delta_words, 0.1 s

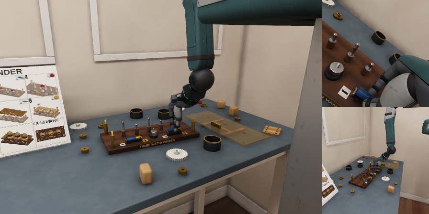R 52 336 804, -8 100 1, -38 -4 92, 2, tips 16 33 125, 17 56 126, 7 45 63. Base. Camera 385, 0 31 95, 100 -1 0

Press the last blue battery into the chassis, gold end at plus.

R down 5 tipaway 0 close 2t502515495i502484494m500500500
